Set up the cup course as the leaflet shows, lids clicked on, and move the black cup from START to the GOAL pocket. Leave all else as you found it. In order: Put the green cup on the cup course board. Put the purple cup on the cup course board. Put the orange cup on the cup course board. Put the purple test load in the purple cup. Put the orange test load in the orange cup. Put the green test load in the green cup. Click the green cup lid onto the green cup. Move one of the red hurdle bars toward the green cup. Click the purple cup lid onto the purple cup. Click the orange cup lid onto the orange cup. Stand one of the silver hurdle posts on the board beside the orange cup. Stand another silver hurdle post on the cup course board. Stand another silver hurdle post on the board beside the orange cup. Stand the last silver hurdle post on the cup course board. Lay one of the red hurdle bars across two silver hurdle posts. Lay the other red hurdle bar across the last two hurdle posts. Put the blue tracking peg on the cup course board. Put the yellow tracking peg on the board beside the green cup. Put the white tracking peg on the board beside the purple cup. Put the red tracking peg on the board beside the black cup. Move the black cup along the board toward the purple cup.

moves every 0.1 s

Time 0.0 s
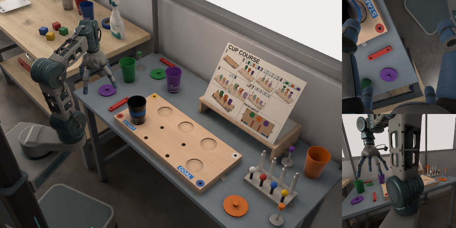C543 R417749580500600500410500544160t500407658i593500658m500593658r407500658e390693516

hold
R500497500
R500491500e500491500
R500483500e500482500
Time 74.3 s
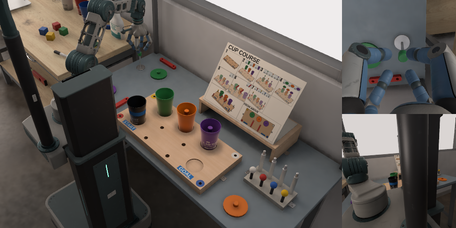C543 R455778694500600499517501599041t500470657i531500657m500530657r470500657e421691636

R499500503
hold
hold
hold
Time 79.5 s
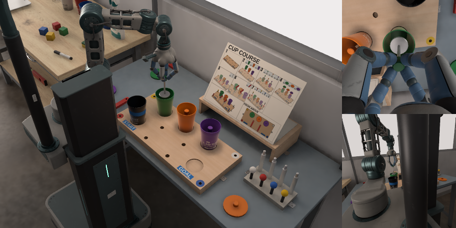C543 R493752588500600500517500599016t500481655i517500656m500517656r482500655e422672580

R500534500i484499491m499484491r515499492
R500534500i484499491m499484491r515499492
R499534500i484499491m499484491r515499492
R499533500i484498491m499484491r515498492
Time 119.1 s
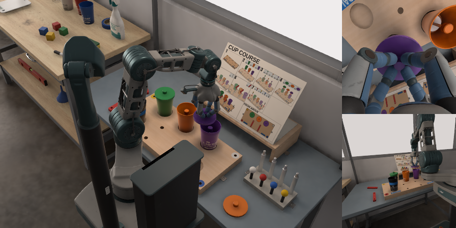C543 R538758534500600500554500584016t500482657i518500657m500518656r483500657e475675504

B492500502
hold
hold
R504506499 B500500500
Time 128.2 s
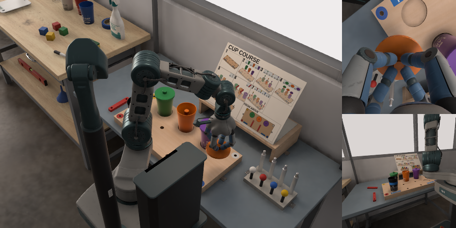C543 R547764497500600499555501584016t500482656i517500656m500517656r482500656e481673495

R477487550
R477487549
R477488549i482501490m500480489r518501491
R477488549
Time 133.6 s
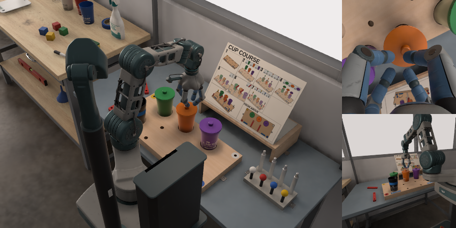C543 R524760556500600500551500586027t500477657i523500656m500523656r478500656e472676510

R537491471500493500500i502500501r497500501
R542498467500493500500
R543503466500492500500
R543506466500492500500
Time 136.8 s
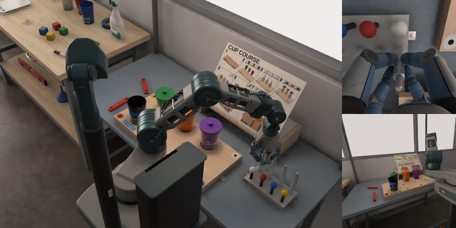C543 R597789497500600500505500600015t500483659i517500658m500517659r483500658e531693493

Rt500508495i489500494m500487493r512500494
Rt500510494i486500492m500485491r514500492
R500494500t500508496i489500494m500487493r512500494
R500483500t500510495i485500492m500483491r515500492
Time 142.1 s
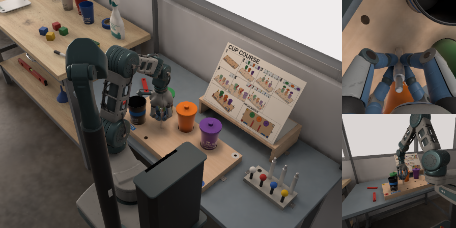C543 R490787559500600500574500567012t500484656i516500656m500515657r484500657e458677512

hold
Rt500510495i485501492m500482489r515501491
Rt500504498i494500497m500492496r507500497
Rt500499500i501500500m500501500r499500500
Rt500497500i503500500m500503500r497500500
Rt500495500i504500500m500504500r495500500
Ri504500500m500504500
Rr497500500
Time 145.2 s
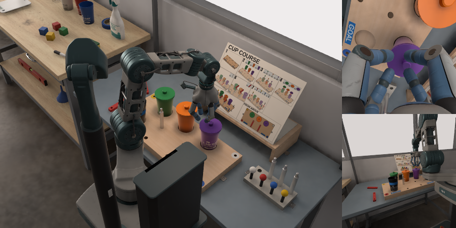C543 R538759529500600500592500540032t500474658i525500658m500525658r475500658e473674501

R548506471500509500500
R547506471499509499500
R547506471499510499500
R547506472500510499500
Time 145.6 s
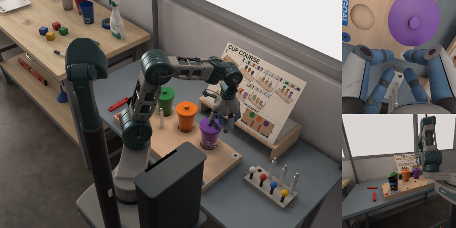C543 R558762517500600500596501526032t500474658i525500658m500525658r475500658e489676501

R548506471500509499500
R547506471500509499500
R547506472500509500500
R547506472500509500500
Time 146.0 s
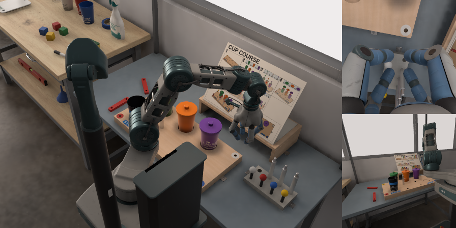C543 R578764504499600500599501513032t500474658i525500658m500525658r475500658e507680498

R548507471500509499500
R547507471500509499500
R545507472500509499500
R543508474500508499500
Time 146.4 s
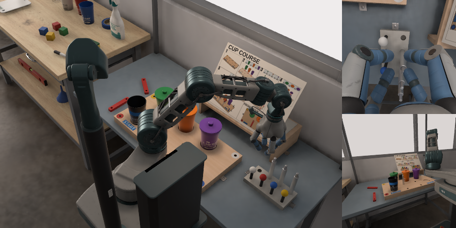C543 R598767492499600499600501500032t500474658i525500658m500525658r475500658e525687492

R532508481501506499500
R520508488501504499500
R509504495500502499500
hold
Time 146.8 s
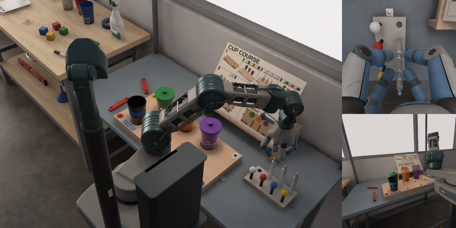C543 R606770488499600500600501495032t500474658i525500658m500525658r475500658e535692488

hold
hold
R500510500t500503499i496500498m500496498r504500498e500506502
R501520500t500506498i491500497m500491497r509500497
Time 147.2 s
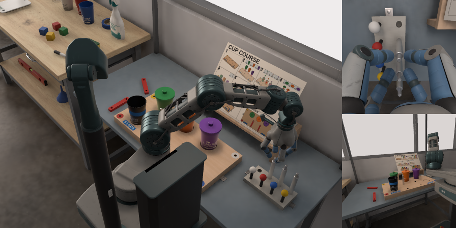C543 R606773487500600500600500495029t500476657i524500657m500524657r476500657e535693488

R501527501t500502499i497500499m500497499r503500499
R500529500t500503499i495500498m500494498r505500498
R499527500t500498502i504500502m500504502r496500502
R499523501t500503501i499500502m500498502r501500502
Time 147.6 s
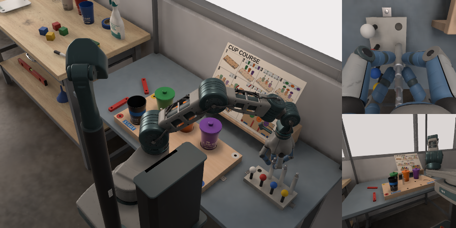C543 R606784488500600500600500495023t500478657i521500656m500520656r480500656e537697489

R500517500m500499502r501500502
R500513499t500505500i496500501m500496501r504500501
Rt500505500i495500500m500495500r505500500
R500502500t500501500i497500499m500497499r503500499
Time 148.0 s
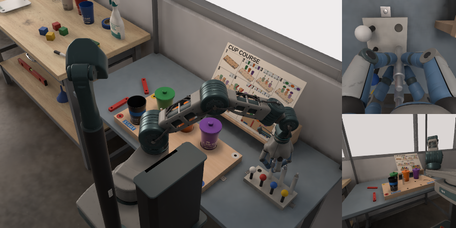C543 R606789487500600500600500495016t500483658i518500658m500517658r483500658e538699489

Rt500505497i491500495m500490495r509500495
Rt500510494i484500491m500483490r516500491
Rt500512494i482500490m500481490r518500490
R500493500t500512494i481500490m500480489r519500490
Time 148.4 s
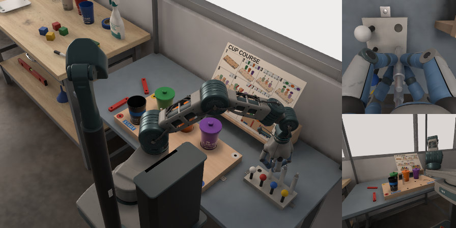C543 R606789488500600500600500495012t500484656i516500657m500515657r484500657e538699489

R500482500
R499468500
R496455501
R491448504
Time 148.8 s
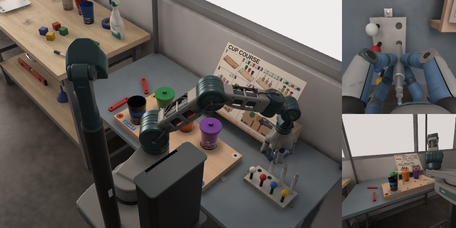C543 R605774488500600500600500495012t500484656i516500657m500515657r485500657e535694489

R483448507
R474453511
R466459513
R460466516
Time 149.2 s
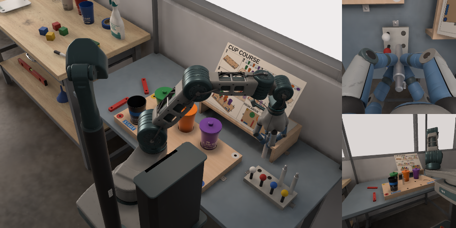C543 R593755493501600500600499495012t500484656i516500657m500515657r485500657e523685491

R454474518
R451481519
R449486520
R448491520
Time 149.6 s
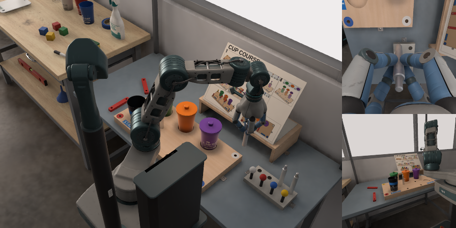C543 R573747501501600500600499495012t500484656i516500657m500515657r485500657e503678495

R447496520
R447498521
R448499521
R448500520
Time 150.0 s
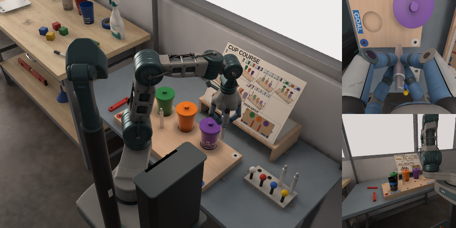C543 R551747510501600500600499495012t500484656i516500657m500515657r485500657e482674497

R448500520
R448500520
R448500520
R448500520
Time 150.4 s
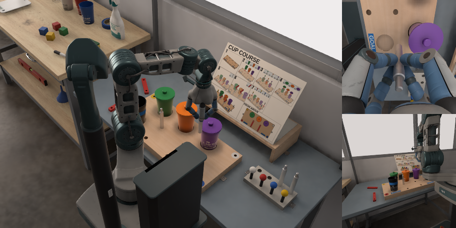C543 R529747519501600500600499495012t500484656i516500657m500515657r485500657e463672496

R448500521
R448501521
R448502520
R449504520
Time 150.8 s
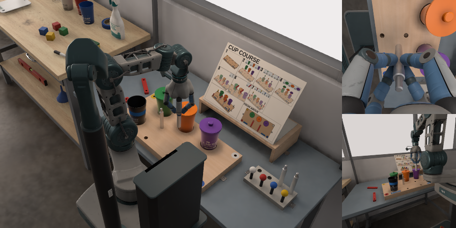C543 R507748528501600500600499495012t500484656i516500657m500515657r485500657e447673491

R449507520
R450511520
R451516519i481499489r519499489
R454522517
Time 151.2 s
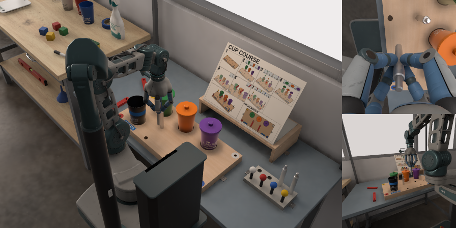C543 R486753536500600499600500495012t500484656i516500657m500515657r485500657e439673485

R459530516
R466538514
R475544510
R484541506
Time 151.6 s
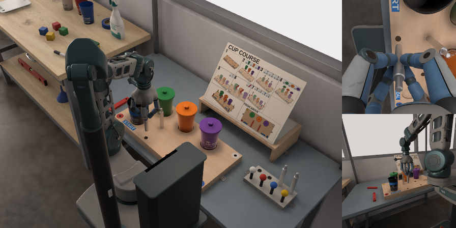C543 R472770542500600499600500495012t500484656i516500657m500515657r485500657e439672486

R493532503
R498519501i481499490r519499490
R501508499i481499490r519499490
Ri481499490r519499490
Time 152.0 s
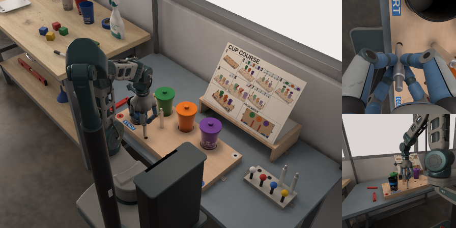C543 R471777542500600500600500495012t500484656i516500657m500515657r485500657e441672490

Ri481499489r519499489
Ri481499489r519499489
R500500500i481499489r519499489
R500502500i481499489r519499489
R501505501i481498489r519498489
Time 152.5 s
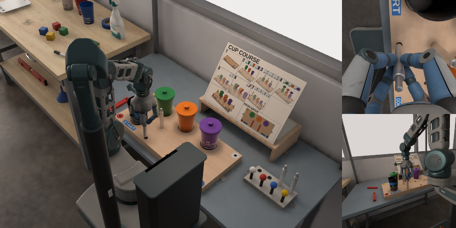C543 R471778542500600500600500495012t500484656i516500657m500515657r485500657e441672490

R501506501i481498489r519498489
R501505501i481498489r519498489
R500505500i481498489r519498489
R500505500i481498489r519498489
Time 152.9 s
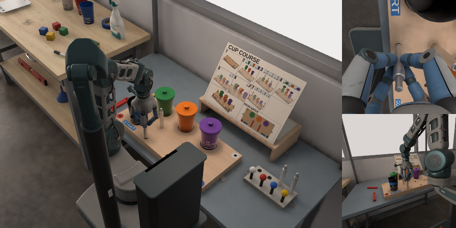C543 R472780542500600500600500495012t500484656i516500657m500515657r485500657e442673492

R500506500i481498489r519498489
R500505500i481498489r519498489
R500505500i481498489r519498489
R500505500i481498489r519498489
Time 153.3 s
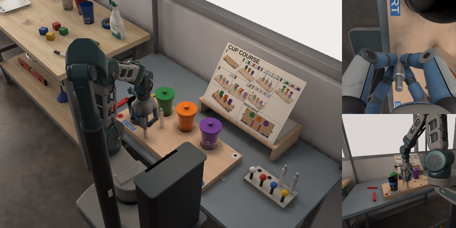C543 R472783542500600500600500495012t500484656i516500657m500515657r485500657e443673493

R500506500i481498489r519498489
R500506500i481498489r519498489
R500505500i481498489r519498489
R500505499i481498489r519498489
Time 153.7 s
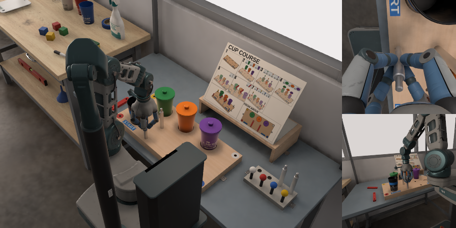C543 R472785542500600500600500495012t500484656i516500657m500515657r485500657e444673495

R500505499i481498489r519498489
R500504500i481498489r519498489
Ri481498489r519498489
Ri481498489r519498489
Ri481498489r519498489
Ri481498489r519498489
Rt500507496i488499494m500488494r512499494
Rt500501499i498500499m500498499r502500499
Rt500498500i502500500m500502500r498500500
Rt500496500i504500500m500504500r496500500
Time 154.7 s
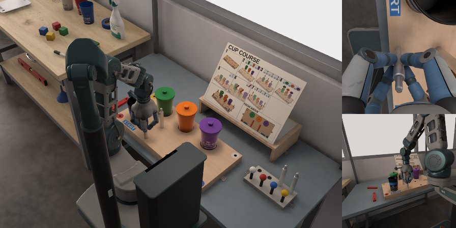C543 R472786542500600500600500495015t500482657i517500657m500516657r483500657e444673496

Rt500496500i504500500m500505500r496500500
hold
Ri503500500m500504500r496500500
Rt500498500i503500500
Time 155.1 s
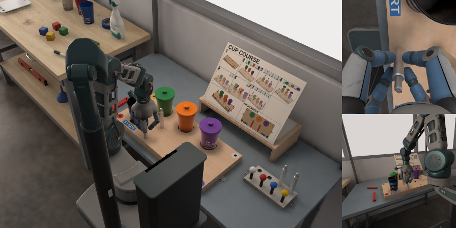C543 R472787542500600500600500495025t500478657i522500657m500522657r478500657e445673496

Rt500498501m500502500
hold
hold
R500489500
R500475500t500498500i502500500m500503500r497500500
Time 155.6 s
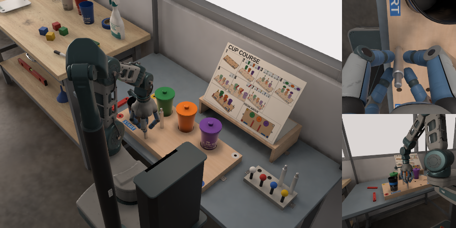C543 R472783542500600500600500495027t500476658i523500657m500523657r477500657e444673495

R501461500
R502453499m500502500
R509452499
R518457497
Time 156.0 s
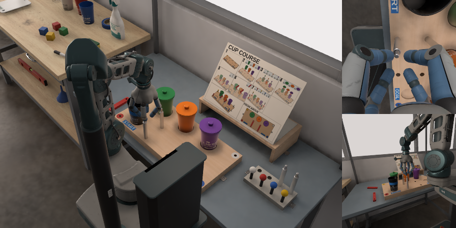C543 R474764542500600501600500495032t500475658i525500657m500525657r474500657e438672485

R531466494
R541476491
R549487489
R553496487
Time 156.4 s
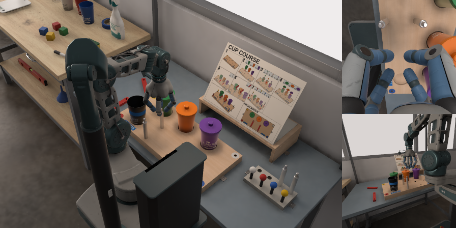C543 R492756538500600500600500495032t500475658i525500657m500525657r474500657e441673487

R554502486
R553504485
R553505484
R553505483
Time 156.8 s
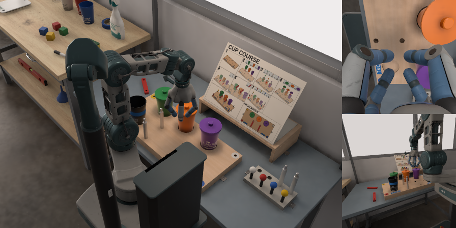C543 R514757531499600500600501495032t500475658i525500657m500525657r474500657e453672494

R552505483
R551505482
R551505481
R551505480
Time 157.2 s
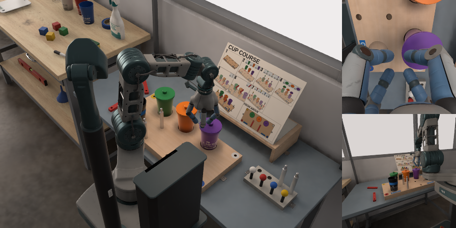C543 R536759523499600500600501495032t500475658i525500657m500525657r474500657e470673499

R551505479
R550505478
R550505477
R549505477
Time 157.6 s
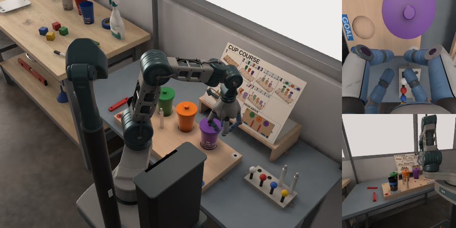C543 R558762513499600500600501495032t500475658i525500657m500525657r474500657e488675499

R549506476
R549506475
R548505474
R548505473
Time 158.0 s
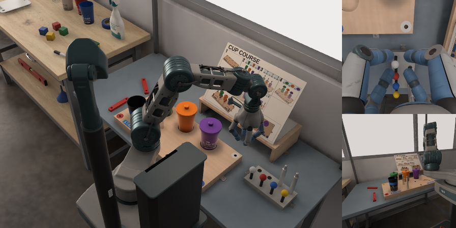C543 R578764502499600500600501495032t500475658i525500657m500525657r474500657e507680497

R547505472
R547505472
R546505471
R546506470
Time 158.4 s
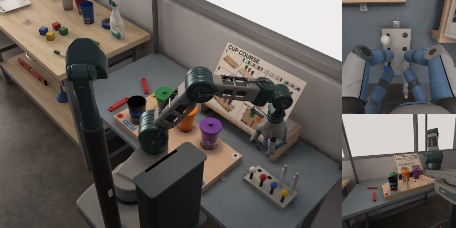C543 R598766489499600500600501495032t500475658i525500657m500525657r474500657e525686491

R544507470
R540507472
R530507479
R519507487
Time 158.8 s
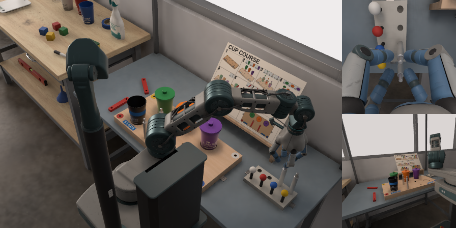C543 R613769479499600500600501495032t500475658i525500657m500525657r474500657e541694483

R509504494
hold
hold
hold
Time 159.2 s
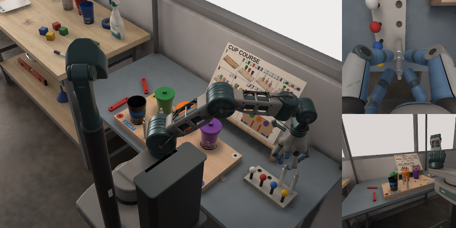C543 R614770478500600500600500495032t500475658i525500657m500525657r474500657e543696482

R500510500
R500520500t500504498i495500498m500495498r505500498
R499527501t500502500i498500500m500498500r502500500e502510503
R500529501t500504499i495500498m500494498r505500498
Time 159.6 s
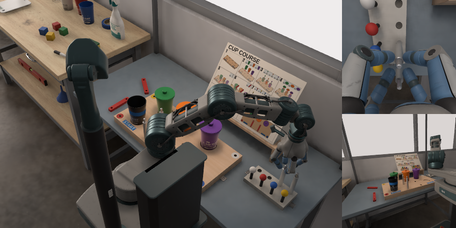C543 R614779478500600500600500495027t500477657i523500656m500523656r477500656e544698482

R500527501t500507498i490500496m500490496r510500496
R500523499t500503501i498500501m500498501r502500501
R500517499t500502501i495500502m500500502r506500502
R499513500t500497502i505500503m500505503r495500503
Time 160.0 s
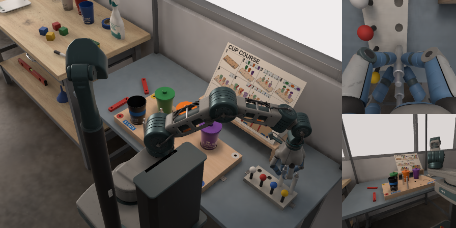C543 R614788478500600500600500495019t500481657i518500657m500519657r482500657e545701482

R500507501t500505498i494500498m500493498r505500498
Rt500510495i486500492m500485492r513500492
Rt500515493i480500489m500479489r520500489
Rt500512494
